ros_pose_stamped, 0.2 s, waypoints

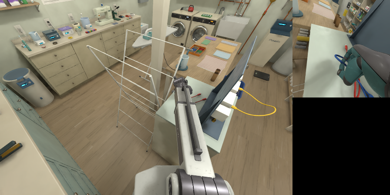R 714 -155 961, 19 5 -98, 25 -97 0, 0, tips 17 42 102, 19 55 103, 7 33 70, -8 28 64, -16 31 56. Base. Head 0 49. Camera 32 171 1682, 66 0 -75, 0 -100 0
pose: {position: {x: 0.7142, y: -0.1549, z: 0.9609}, orientation: {x: -0.987, y: -0.126, z: -0.097, w: 0.014}}
gripper: {position: 0.0000}
thumb: {thumb_x: 0.0169, thumb_y: 0.0422, thumb_z: 0.1016}
index: {index_x: 0.0194, index_y: 0.0550, index_z: 0.1026}
middle: {middle_x: 0.0067, middle_y: 0.0327, middle_z: 0.0700}
ring: {ring_x: -0.0079, ring_y: 0.0283, ring_z: 0.0644}
little: {little_x: -0.0165, little_y: 0.0308, little_z: 0.0559}
base: {forward: 0.0000, left: 0.0000, turn_left: 0.000}
head: {pan: 0.000, tilt: 0.849}

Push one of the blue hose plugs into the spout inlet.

pose: {position: {x: 0.7173, y: -0.1675, z: 0.9920}, orientation: {x: -0.986, y: -0.139, z: -0.088, w: 0.012}}
thumb: {thumb_x: 0.0191, thumb_y: 0.0512, thumb_z: 0.0970}
index: {index_x: 0.0216, index_y: 0.0458, index_z: 0.0967}
middle: {middle_x: 0.0067, middle_y: 0.0329, middle_z: 0.0697}
ring: {ring_x: -0.0081, ring_y: 0.0284, ring_z: 0.0629}
little: {little_x: -0.0167, little_y: 0.0315, little_z: 0.0561}
base: {forward: 0.0001, left: 0.0001, turn_left: 0.000}
head: {pan: 0.000, tilt: 0.847}
